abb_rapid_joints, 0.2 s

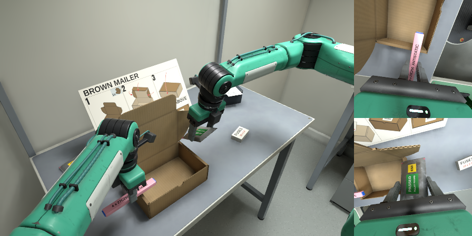R joints 88 15 -91 98 77 -88 85, 568 34 157, 19 0 -98, -2 -100 0, 71. L joints 85 60 -94 109 85 -83 -40, 544 321 108, 1 -1 -100, -100 -1 -1, 19. Torso joints 674. Base. Camera 164 476 646, 62 -52 -59, -64 -76 0
T_ROB_R: MoveAbsJ [88.3,14.7,-90.7,97.8,77.4,-87.9,84.9], vmax, fine, tool0;
T_ROB_R: g_MoveTo 71.3;
T_ROB_L: MoveAbsJ [85.1,60.2,-93.5,109.4,84.7,-82.9,-39.8], vmax, fine, tool0;
T_ROB_L: g_MoveTo 19.5;
Set_torso [673.9];
Set_base [0.0,0.0,0.0];

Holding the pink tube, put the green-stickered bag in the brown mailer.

T_ROB_R: MoveAbsJ [89.6,9.8,-92.7,96.6,73.4,-87.1,89.3], vmax, fine, tool0;
T_ROB_R: g_MoveTo 68.9;
T_ROB_L: MoveAbsJ [85.2,61.7,-93.4,108.5,85.0,-82.9,-42.2], vmax, fine, tool0;
T_ROB_L: g_MoveTo 17.8;
Set_base [0.1,-0.2,0.0];
